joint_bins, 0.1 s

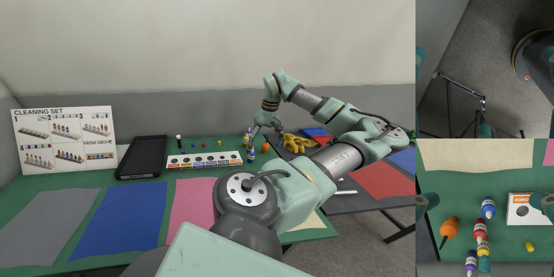R joints 86 139 -70 112 -130 133 108, 13 -621 159, 0 0 -100, 100 -6 0, 117, tips 0 -67 147, 57 33 147, -57 33 147. L joints 124 45 -112 82 -107 118 -97, 524 330 238, 0 0 -100, 0 -100 0, 142, tips 0 82 147, 71 -41 147, -71 -41 147. Torso joints 266. Base. Head -69 35. Camera 54 -83 518, 29 -76 -58, -93 -36 0

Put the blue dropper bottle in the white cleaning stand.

128 126 127 126 128 127 128 179 128 130 128 126 126 128 130 126 128 128 128 128 128 128 128 128 255 128 128 128 128 128 128 128 128 128 128 128 128 128 128 128
